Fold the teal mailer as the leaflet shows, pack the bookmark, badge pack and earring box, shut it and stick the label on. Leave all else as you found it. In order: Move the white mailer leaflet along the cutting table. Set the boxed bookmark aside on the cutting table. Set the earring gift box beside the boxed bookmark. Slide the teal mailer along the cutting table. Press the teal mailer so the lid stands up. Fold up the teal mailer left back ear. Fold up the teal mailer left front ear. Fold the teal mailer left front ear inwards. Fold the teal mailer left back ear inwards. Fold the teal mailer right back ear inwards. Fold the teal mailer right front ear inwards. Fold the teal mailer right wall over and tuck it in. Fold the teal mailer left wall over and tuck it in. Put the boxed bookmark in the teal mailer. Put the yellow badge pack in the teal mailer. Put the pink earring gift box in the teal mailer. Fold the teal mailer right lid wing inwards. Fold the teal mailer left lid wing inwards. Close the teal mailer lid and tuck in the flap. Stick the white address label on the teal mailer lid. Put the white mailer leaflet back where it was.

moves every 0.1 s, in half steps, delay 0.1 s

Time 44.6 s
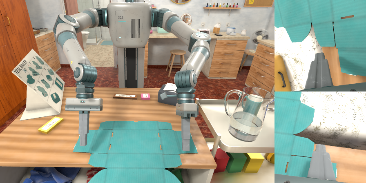C528 R451617366499585448400500502000e415526471 L548622364499585447502553585000e583545476

hold
L498496503
L498496503
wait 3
R501522506 L501518506
R502546507 L503540510500498500500
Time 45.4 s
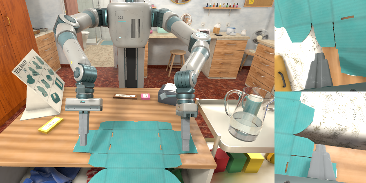C528 R451617366499585448400500502000e415526471 L547622364499585447502553585000e583546476

R504568508 L503554512
R504572505 L503550510
R504560505497498500500 L502538507
R502546504 L501526506
R499526504 L499514504
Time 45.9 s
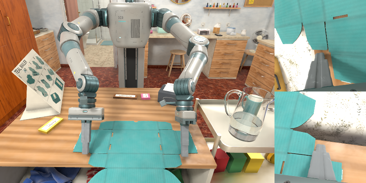C528 R452630366499585448400500502000e418536472 L548631365499585447501553585000e582551477

R499510504500500500500
hold
hold
hold
R502502511 L497500508
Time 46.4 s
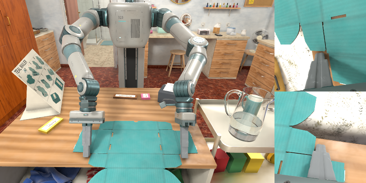C528 R452632366499585447400500501000e419539472 L548633365499584447501553584000e581552477

R505500521503500500500 L493498517503500500500
R498502546513500499500e476496502 L485498541513500499500e503490500
R488502571523500499500 L477500568524500501500e502484497
R479502589533500499500 L474500585533502499500
R473504594536500499500 L474502590536502499500
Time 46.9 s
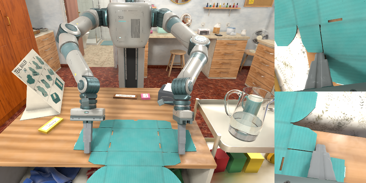C528 R452632373499588453400500502000e415536472 L546633372499588453501547588000e583550477

R474504593536500499500 L474502590533500499500
R474504593531500498500 L474504590530500500500
R474504593530500500500 L475504591531500498500
R473502594533500499500 L474504593534500498500
R472504591537500500500e479500505 L474506593536500499500e482496491
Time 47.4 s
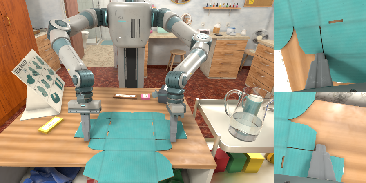C528 R446633392500597474400500502000e404532474 L541633390500597474501526597000e586548477

R472502591537500500500e485498504 L472506591537500500500
R475502591534500501500 L472506591534502501500
R476502587528500499500 L476506587530502500500
R481500563518500499500 L483506564
L491506536511500498500
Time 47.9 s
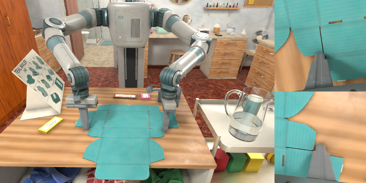C528 R441634410500600497400500502000e397530475 L535633408500600497502503600000e585546477

hold
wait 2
L500504503
hold
R501500498
hold
